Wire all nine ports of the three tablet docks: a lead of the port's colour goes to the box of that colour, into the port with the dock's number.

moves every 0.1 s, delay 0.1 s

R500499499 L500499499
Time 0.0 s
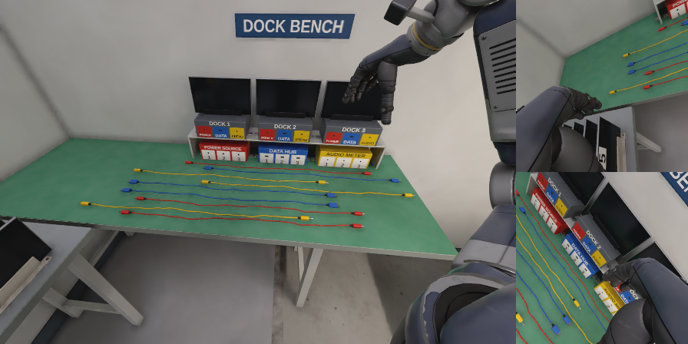C539 R558543356500600500469500595096t515488623i521606624m504606625r487607622l472604602e603552302 L389550294500600500531500405096t515512623i521394624m504394625r487393622l472396602e373550215 E482539

Lm500502500
Li498500500m500519499r500511501l500502501
L501500499i496500500m500544485r500542494l502524507
Li495500500m502555462r502563467l506554496
Lm502541456r503551448l507561468
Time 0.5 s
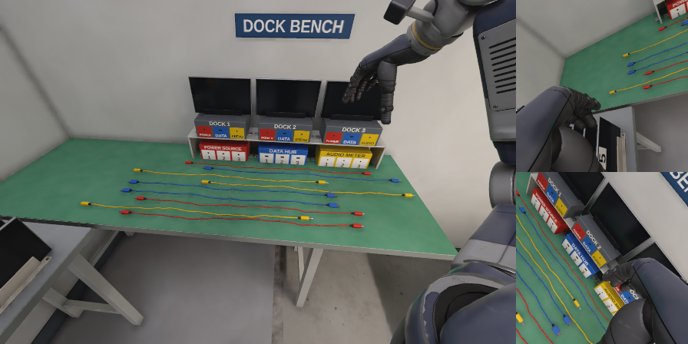C539 R558543356500600500469500595096t515488623i521606624m504606625r487607622l472604602e603552302 L389550294500600500531500405086t515512623i518395624m504428617r487423620l473411608e373550215 E482539

Li498500500m502518469l505539455
Ll501511465
Lm500501494l500499484
Lm500500495r500499495l500499494
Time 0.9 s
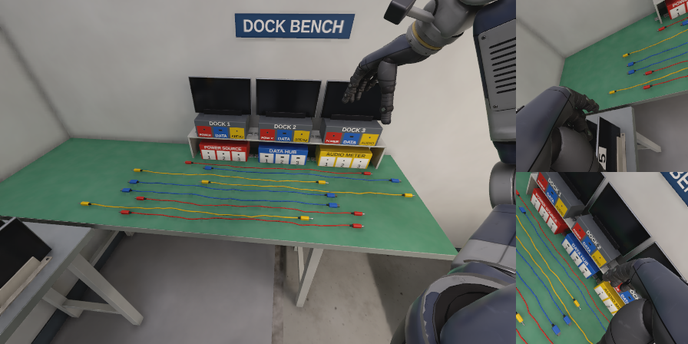C539 R558543356500600500469500595096t515488623i521606624m504606625r487607622l472604602e603552302 L389550294500600500531500405071t515512623i516395624m506457579r490461571l478462564e373550215 E482539

Rm500498500 Ll501500497
Ri498500500m500481499r500489501l500498501
Ri496500500m500456485r500458494l502476507
Ri495500500m502445462r502437467l506446496
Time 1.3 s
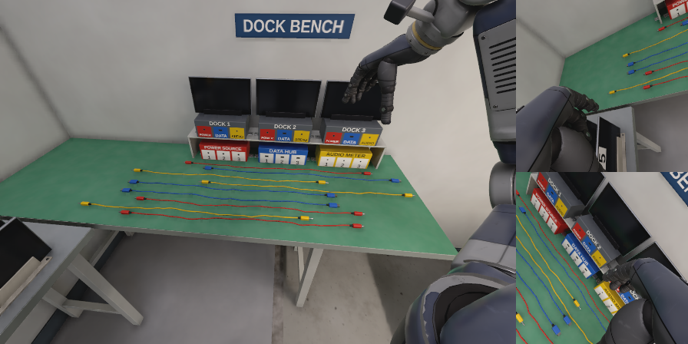C539 R558543356500600500469500595096t515488623i520606624m504594625r487599622l472602603e603552302 L389550294500600500531500405072t515512623i515395624m506457574r490460567l479461560e373550215 E482539

Rm502459456r503449447l507439468
Ri498500500m502482469r502477457l505461455
Rl501489465
Rm500499494r500500496l500501484
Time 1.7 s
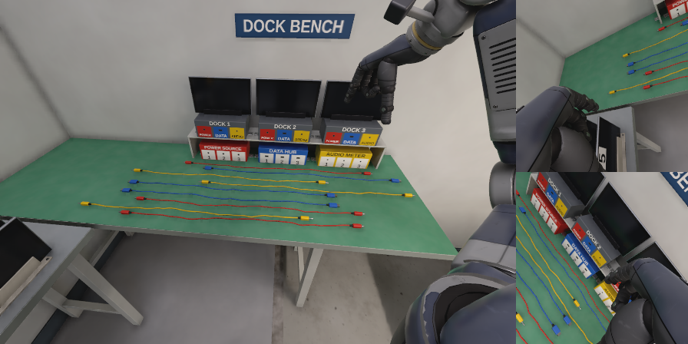C539 R558543356500600500469500595071t515488623i516605624m506544580r490540572l479537570e603552302 L389550294500600500531500405072t515512623i515395624m506457574r490460566l479461560e373550215 E482539

Rm500500495r500500498l500501494
R501502499r500501495l501500497
R502509498499498502500r500501496e505504495
R502520498497496505500r500500498e514508484
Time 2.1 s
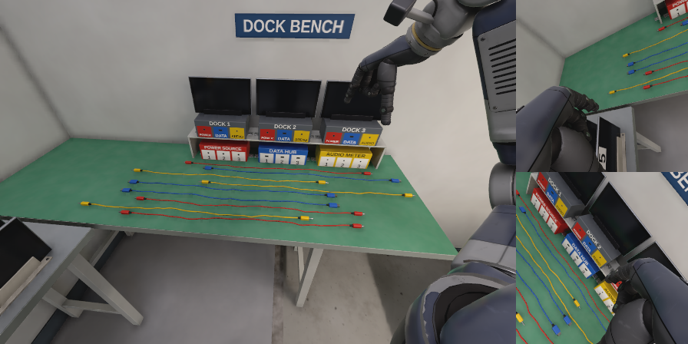C539 R558544356500600500469500595072t515488623i515605624m506544574r490540568l479539560e604553302 L389550294500600500531500405072t515512623i515395624m506457574r490460566l479461560e373550215 E482539

R503532496494495509500r500500499e520513475
R503541492492494513500e524518466
R502543488492495518500e524519460
R500540484491497522500e522520458
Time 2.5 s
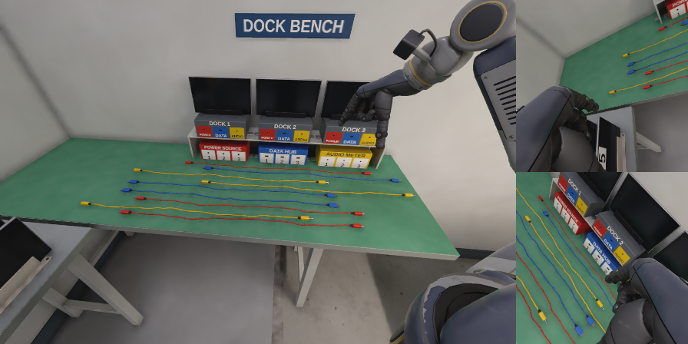C539 R558556354488599491462504592072t515488623i515606624m506544574r490540566l479539560e611558291 L389550294500600500531500405072t515512623i515395624m506457574r490460566l479461560e373550215 E482539

R498533483492499524500e516519461
R497523485494501522500e511517467
R498514489496502516500e507512475
R499507494498501509500e503506487
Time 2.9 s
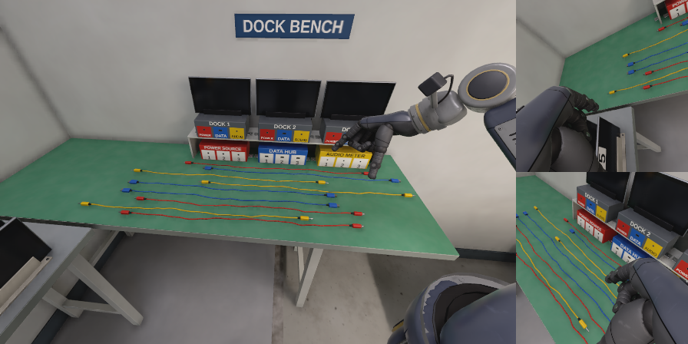C539 R556571347454586479460501591072t515488623i515605624m506544574r490540566l479539560e619566274 L389550294500600500531500405072t515512623i515395624m506457574r490460566l479461560e373550216 E482539

hold
hold
hold
hold
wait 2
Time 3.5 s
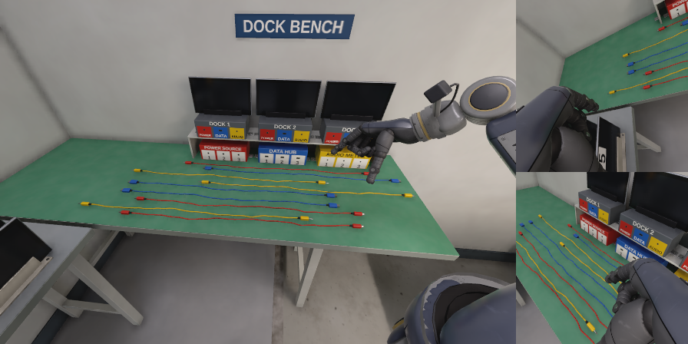C539 R555572346450584478460500592072t515488623i515605624m506544574r490540566l479539560e620568271 L389550294500600500531500405072t515512623i515395624m506457574r490460566l479461560e373550216 E482539

R501499498
hold
R500499498
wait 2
Rt500502501i500498501 L499504498501501497500t500498501i500502501e500504496
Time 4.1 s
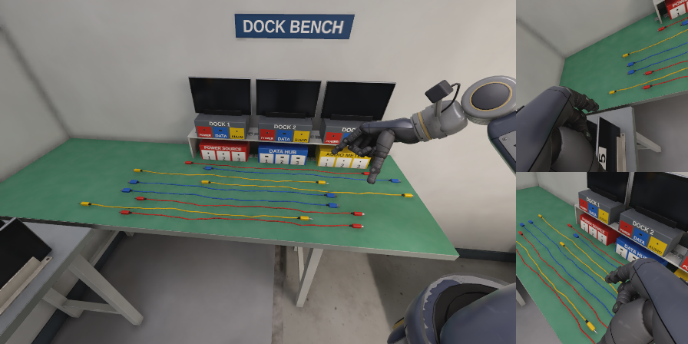C539 R556572346450584478460500592072t515488623i515605624m506544574r490540566l479539560e620568271 L389550294500600500531500405072t515512623i515395624m506457574r490460566l479461560e373550216 E482539

Rt500510501i500490501 L499509498502501493500t500490501i500510501e500509490
Rt500512501i500488501 L498514497503501490500t500488501i500512501e500515485
Rt500513501i500488500 L497518497504502487500t500487501i500512500e499525488
Ri500488490 L497520497504503485500i500512490e498535492
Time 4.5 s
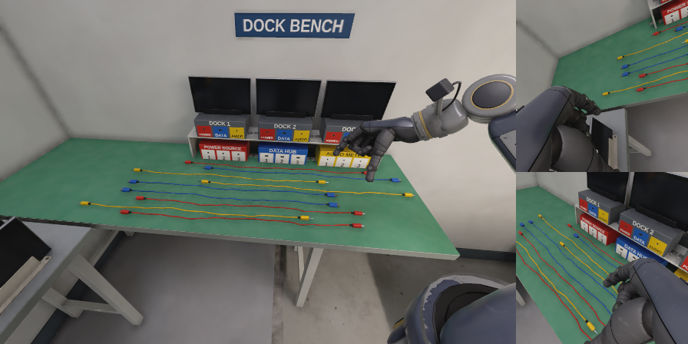C539 R555572346450584479460500592064t515492624i515598625m506544574r490540566l479539560e620567271 L389552293507600501529499404063t515508624i516402625m506457574r490460566l479461560e373554211 E482539

Ri500486484 L497522497504503484500i500513484e500537495
Rt500501497i501489484 L497523497505503484500t500499497i501511484e503538493
Rt500505493i501491491 L496522497505503484500t500495493i501510491
Rt500510486i501490497 L497521497504503485500t500490486i501510497
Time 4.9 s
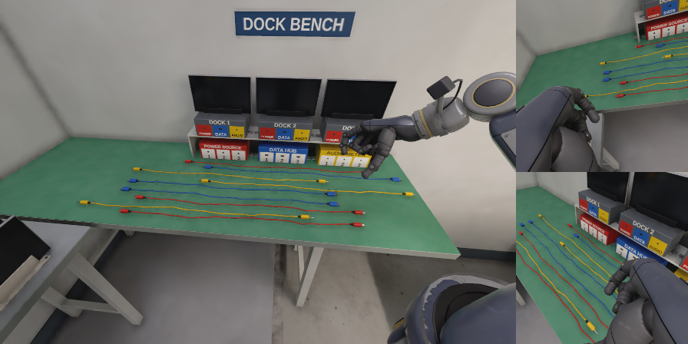C539 R555571346450584478460500592042t515504625i516578610m506544574r490540566l479539560e620567271 L389562293533594508525499403042t515496625i516421610m506457574r490460566l479461560e373569208 E482539

Rt500511484i501489500 L498520497503502487500t500489484i501511500
Rt501510488i501495500 L499514498503501490500t501490488i501505500
Rt501509494i500496500 L499509499502501493500t501491494i500504500
Rt501510498i500498500 L499504499t501490498i500502500
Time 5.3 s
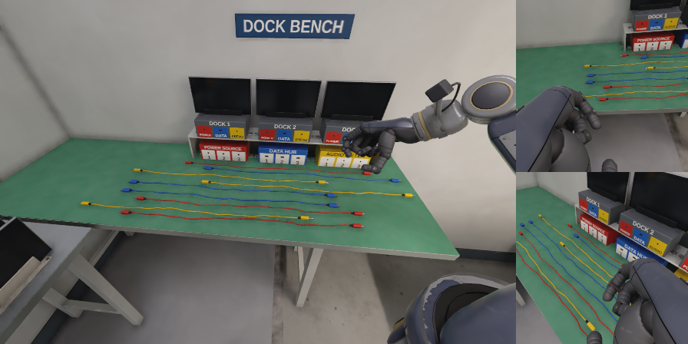C539 R556572346450584479460500592024t516516608i517567608m506543574r490540566l479539560e620568271 L388571292551585511522500402024t516484608i517433608m506457574r490460566l479461560e376583207 E482539

Rt500504499i500497499l500500499 Lt500496499i500503499l500500499
Rt501508497i502489495m500500498r500500498l500501498 Lt501492497i502511495m500500498r500500497l500500498
Rt501502500i500499500m500500501r501500500l500501500 Lt501498500i500501500m500500501r500500499l500499500
Rt501503500i500503501m500500501r500500501l500500501 Lt501497500i500497501m500500501l500500501
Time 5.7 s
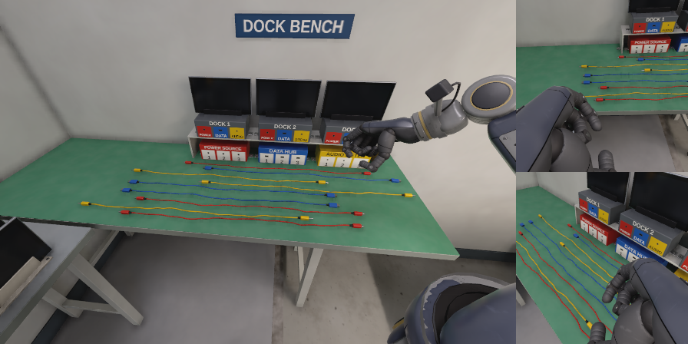C539 R555572346450584479460500592013t517525606i518563606m506543573r490540566l479539559e620568271 L388572292553584511521500402013t517475606i518437606m506457573r490460566l479461559e376585207 E482539

Rr500500501 Lr500500501l500500501
Rt500501501 L501499498t500499501
hold
hold
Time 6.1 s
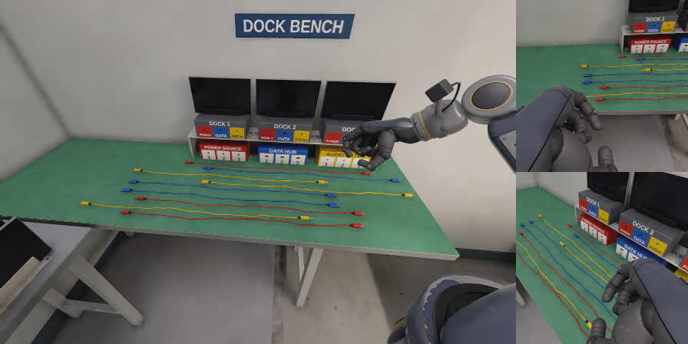C539 R555572346450584479460500592011t518528606i518566607m506543574r490540566l478539560e620568271 L388572292553584511521500402011t518472606i518434607m506457574r490460566l479461560e376585207 E482539

hold
R500497499 L500497499
R500491499e500490501 L500491499e500490499
R500483499e500482500 L500483499e500482498
R501477499e500478501 L500477498e500477500
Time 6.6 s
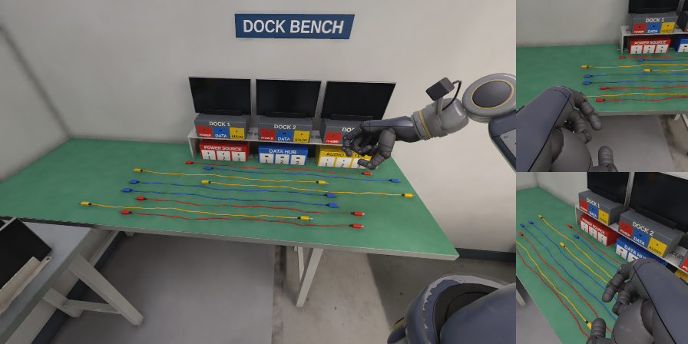C539 R555571346450584478460500592011t517529607i518566608m506543574r490540566l478539560e620566271 L388571292553584511521500402011t518471607i518434607m506457574r490460566l479461560e376583207 E482539

R501473498e500476502 L500474498e499476501
R500475499e500477502 L501475499e499476502
R500478499e500479501 L501478500e500479501
R501481499e500480500 L500481499e501481500
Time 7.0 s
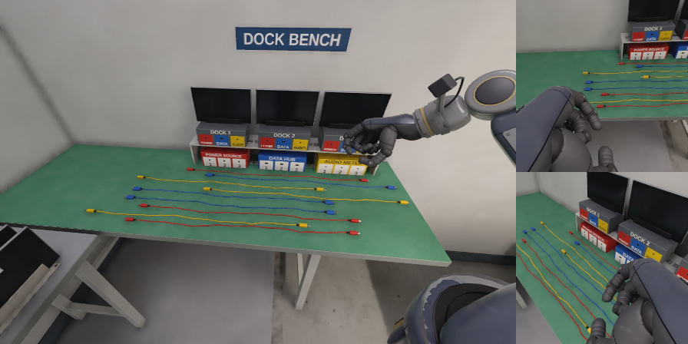C539 R555570346450584479460500592011t517529607i518566608m506543574r490540566l478539560e620567271 L388570292553584511521500402011t518471607i518434607m506457574r490460566l479461560e376583207 E482539

R501487499e500484499 L500487499e502485498
hold
hold
hold
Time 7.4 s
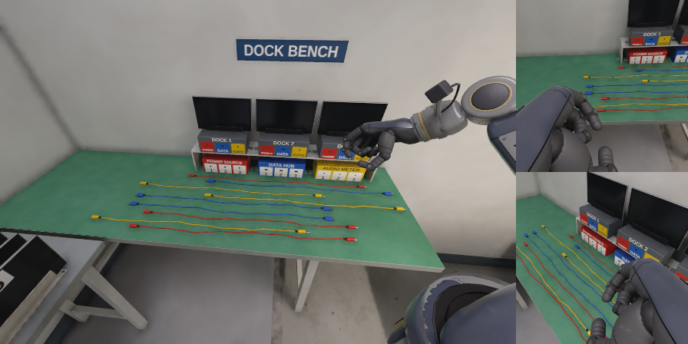C539 R556573346450584478460500592011t517529607i518566608m506543574r490540566l478539560e620568271 L388572292553584511521500402011t518471607i518434607m506457574r490460566l479461560e377585206 E482539

hold
hold
B500499499
B503494496
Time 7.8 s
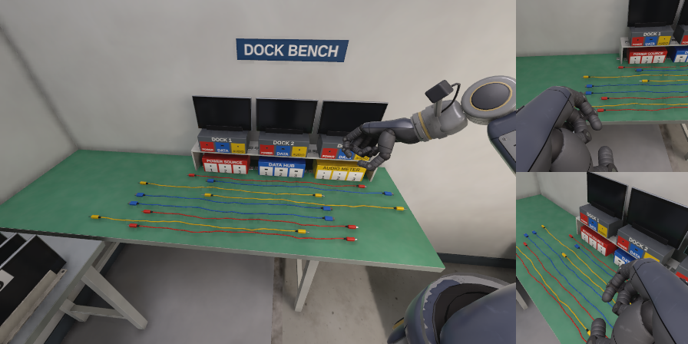C539 R556572346450584478460500592011t517529607i518566608m506543574r490540566l478539560e620568271 L388572292553584511521500402011t518471607i518434607m506457574r490460566l479461560e377584206 E482539

B507486491
B511477486
B515468480
B519460475
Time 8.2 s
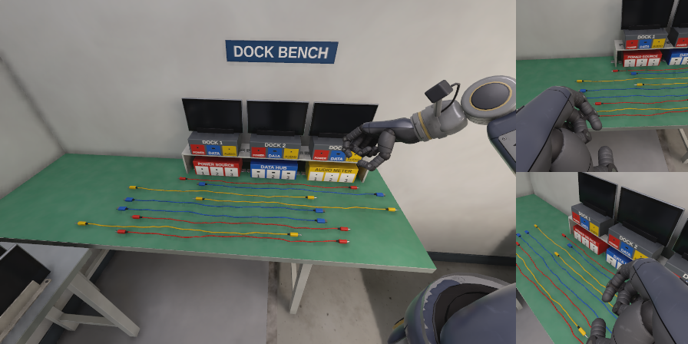C539 R556572346450584479460500592011t517529607i518566608m506543574r490540566l478539560e621568272 L388573293553584512521500402011t517471607i518434607m506457574r490460566l479461560e378585208 E482539

B521454471
B523449468
B525444465
R501499498 B527441463
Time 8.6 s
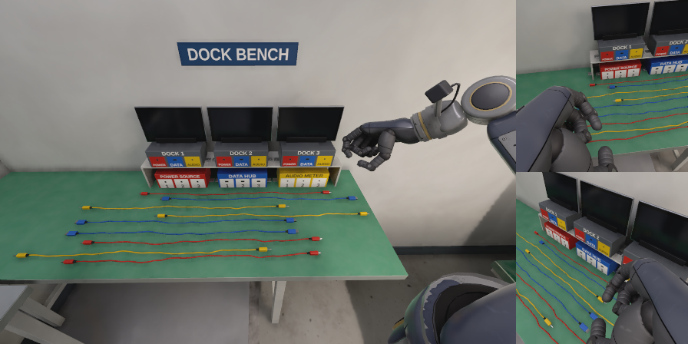C539 R556572346450584478460500592011t517529607i518566608m506543574r490540566l478539560e617568270 L388572292553584511521500402011t517471607i518434607m506457574r490460566l479461560e375584202 E482539

B527439461
B528438461
B527439461
B526441463
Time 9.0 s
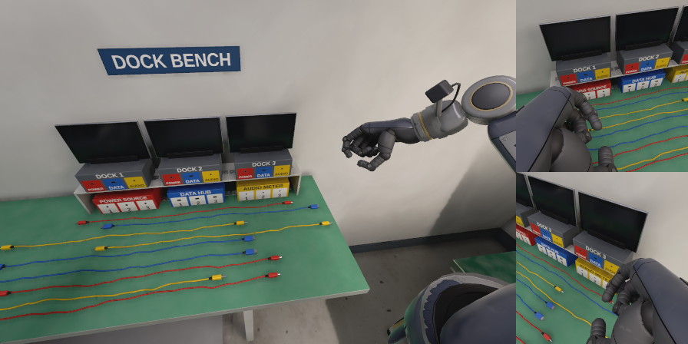C539 R556572346450584479460500592011t517529607i518566608m506543574r490540566l478539560e620568270 L388572292553584511521500402011t517471607i518434607m506457574r490460566l479461560e377584206 E482539

B525445465
B523449468
B521455471
B518462476
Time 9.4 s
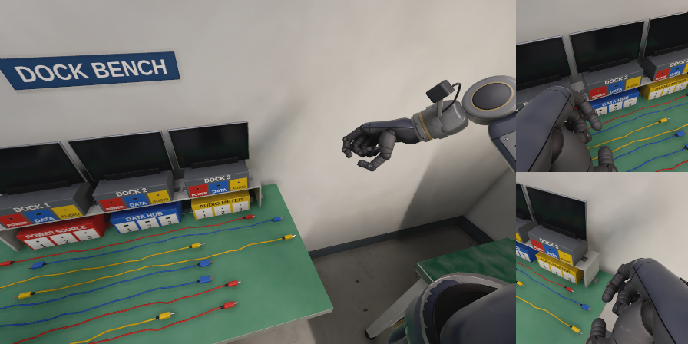C539 R556572345450584478460500592011t517529607i518566608m506543574r490540566l478539560e617568269 L388572292553584511521500402011t517471607i518434607m506457574r490460566l479461560e374584202 E482539

B514470481
L497500497 B510478486
B506487491
hold
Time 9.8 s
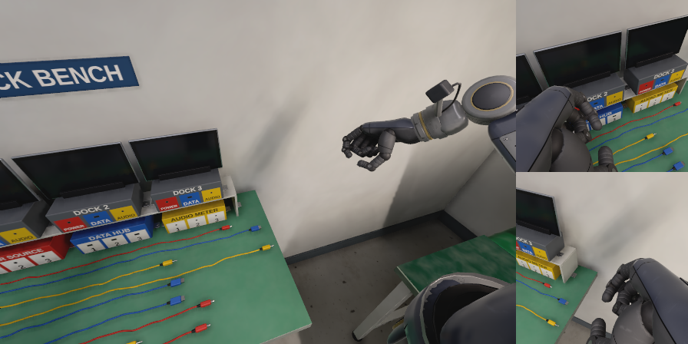C539 R555572345450584478460500592011t517529607i518566608m506543574r490540566l478539560e619568269 L388572292553584511521500402011t518471607i518434607m506457574r490460566l479461560e376584205 E482539

hold
hold
hold
hold
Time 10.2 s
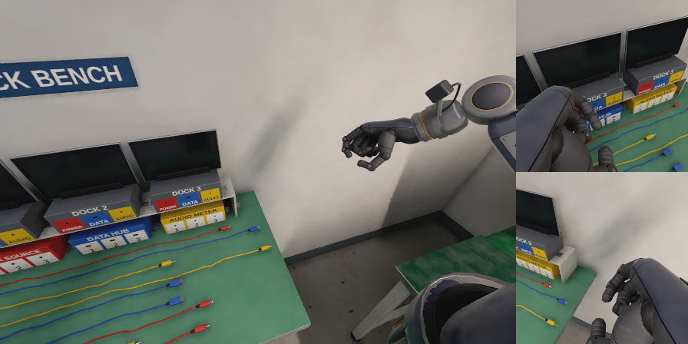C539 R556572346450584479460499592011t517529607i518566608m506543574r490540566l478539560e620568271 L388572292553584512521500402011t517471607i518434607m506457574r490460566l479461560e377584207 E482539

hold
hold
hold
hold
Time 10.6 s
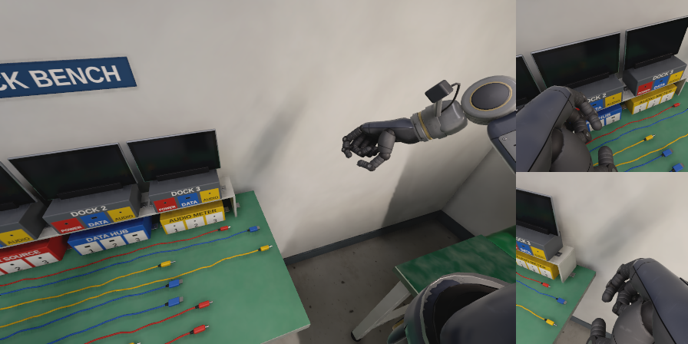C539 R555572346450584478460500592011t517529607i518566608m506543574r490540566l478539560e620568271 L388572292553584511521500402011t517471607i518434607m506457574r490460566l479461560e376584206 E482539

hold
E503503
E520517
E545538
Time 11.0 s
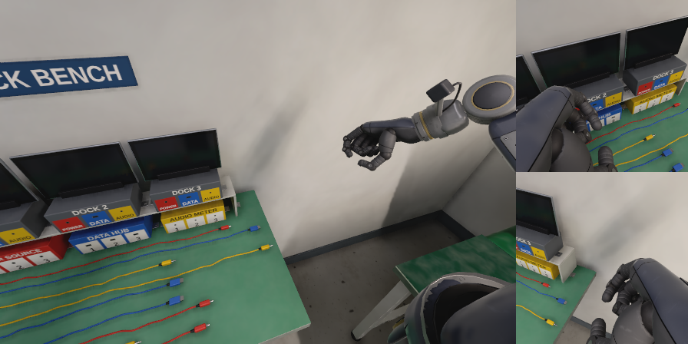C539 R557572345450584479461500592011t517529607i518566608m506543574r490540566l478539560e620568270 L389572293553584511520500402011t517471607i518434607m506457574r490460566l479461560e376584207 E483539

E566555
E567556
E547539
hold
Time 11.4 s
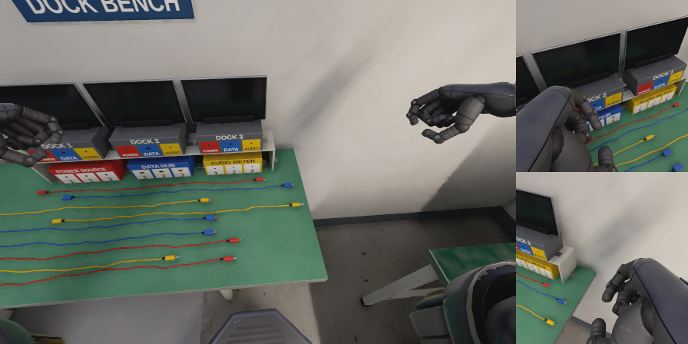C552 R584567330446584492485500599011t517529607i518566608m506543574r490540566l478539560e627563241 L409567321554584497495500400011t517471607i518434607m506457574r490460566l479461560e376579242 E497551

hold
hold
hold
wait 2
R502500503500499503500 L507504500500496500500t500498499i500503500
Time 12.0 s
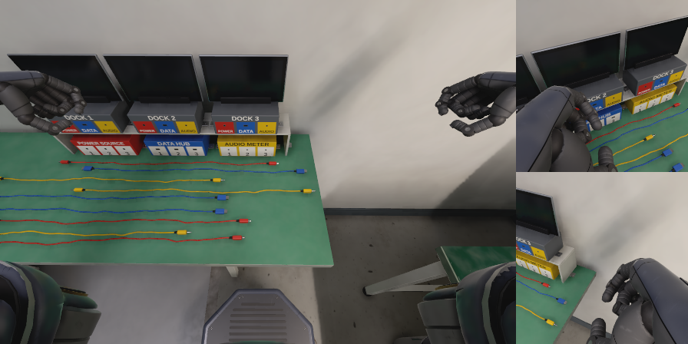C554 R590566326446584495490500600011t517529607i518566608m506543574r490540566l478539560e628562235 L414566327554584494490500401011t517471607i518434607m506457574r490460566l479461560e376578249 E500554

R504500507499499506500 L515509501500492500500t500495498i500504499m500500499l500500499
R507501511498498509500 L523515503500488500500t500498500i500502500m500499500l501500500
R508501514498497512500 L528519504500485501500t500495498i500504498m500500499r500500499l500500499
R509501516498497514500 L531521504500483501500t500501501i500500501m500500501r500500501l500500501
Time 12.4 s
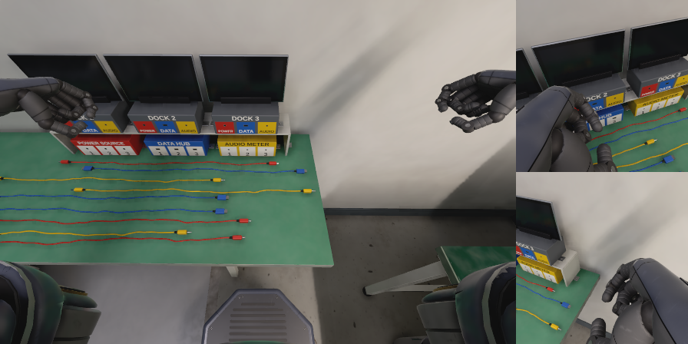C554 R591566329439579493488500599011t517529607i518566608m506543574r490540566l478539560e628564239 L420570328554584500501500400006t518468606i518437607m506457574r490460566l479461559e378582248 E500554

R510501517498497514500 L533521504500482500500t500498499i500504499m500500499r500500499l500500499e503507499
R509501516498497513500 L533522505500482500500t500503501i500499501m500500501r500500501l500500501e501503503
R507501514499497512500 L533522505500482500500
R505500510499498509500 L534522504500482500500t500502501
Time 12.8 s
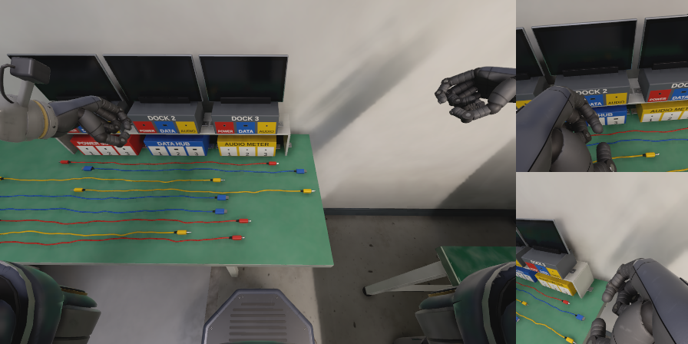C554 R595566337425564487484501599011t517529607i518566608m506543574r490540566l478539560e627568249 L434580331551585514527499404004t517467605i518439607m506457573r490460565l479461559e379585247 E500554

R503500506499499506500 L534522504500482500500
R501499502500499503500 L533522505500482500500
R500499500 L533521505500481500500
R500499499500500500500 L533521505500481500500e521494558
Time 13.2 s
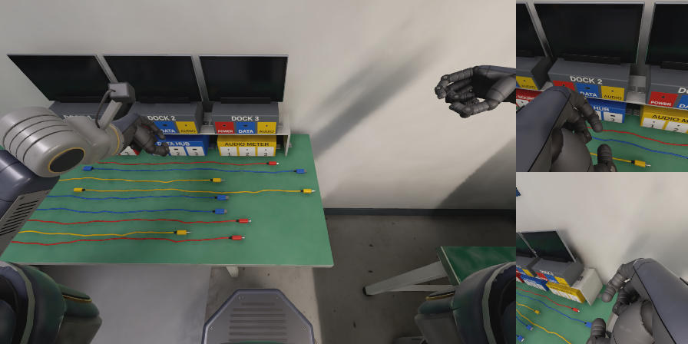C554 R596566340419556484481500598011t517529607i518566608m506543574r490540566l478539560e626570254 L449590334546585527551499414007t517469606i518437608m506457574r490460566l479461560e381585260 E500554

L533522506500481500500e530495560
L533522506500481500500
R499500499 L534522506500482500500
L534523507500482501500
